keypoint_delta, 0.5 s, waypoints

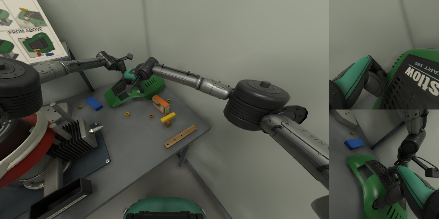R -166 362 488, -7 93 35, -84 -24 49, 86, tips 15 -4 125, 23 97 126, 6 97 126, -10 40 66, -21 39 60. L -249 371 647, 11 94 33, 26 29 -92, 0, tips 21 -45 81, 17 -48 125, 6 -43 74, -10 -40 66, -22 -39 60. Base. Head 0 35. Camera 445, 0 75 66, 100 0 0

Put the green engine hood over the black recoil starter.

R493503512504501498496498502t501500500i500500500m500501500r500500500l500500500 L506501490t499500500i500501500m500501501r500500500l500500500 B500500500 E500500
